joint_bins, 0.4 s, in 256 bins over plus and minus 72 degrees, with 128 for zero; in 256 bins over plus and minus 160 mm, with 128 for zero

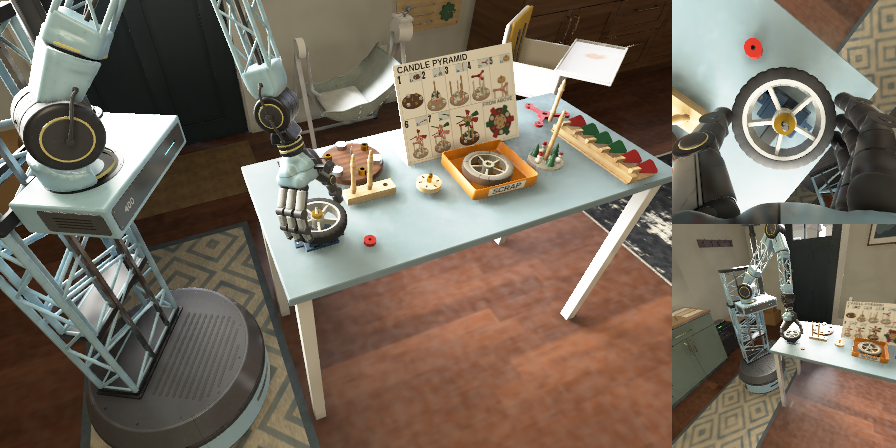R joints -47 34 -28 138 28 -1 115, 532 112 89, 29 -16 -94, -48 -88 0, 142, tips 0 -83 177, 30 75 180, 0 82 178, -30 80 178. Torso joints 544. Base. Camera 696 -635 803, -11 70 -70, 99 13 -3

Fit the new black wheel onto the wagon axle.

128 128 128 128 128 128 128 255 128 110 124 128 163 113 128 143 126 128 164 114 128 128 128 128
